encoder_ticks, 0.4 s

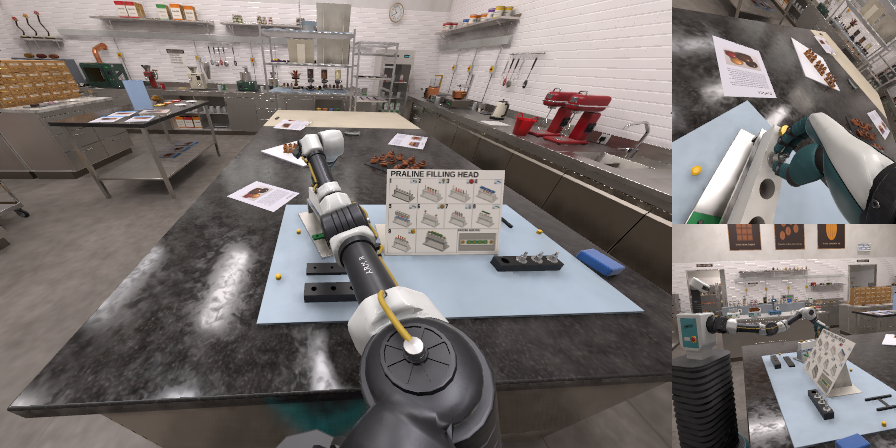R joints 68 47 42 17 -77 3, 515 -716 172, 0 0 -100, 76 -64 0, 11, tips 14 31 125, 24 56 125, 6 58 126, -10 43 56, -22 42 51. Torso joints 346. Base. Head -58 34. Camera 57 -82 563, 41 -70 -58, -85 -53 3
2822,2588,2526,2241,1175,2083,11,14,31,125,24,56,125,6,58,126,-10,43,56,-22,42,51,346,0,0,2048,1385,2438

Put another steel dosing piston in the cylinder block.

2897,2583,2542,2200,1101,2067,29,15,24,124,24,68,125,6,69,125,-10,41,61,-22,41,54,346,0,0,2048,1386,2438
